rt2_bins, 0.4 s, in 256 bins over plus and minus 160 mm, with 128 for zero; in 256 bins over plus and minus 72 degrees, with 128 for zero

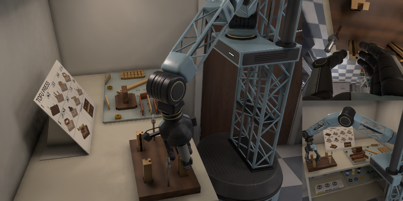R 555 637 100, -20 -6 -98, 3 -100 5, 34, tips 0 -29 176, 30 27 178, 0 29 179, -30 27 178. Camera 752 1290 687, -13 -87 -48, -98 18 -4

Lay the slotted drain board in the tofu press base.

0 128 128 128 128 128 128 166 128 120 128 128 136 128 128 135 127 128 136 128
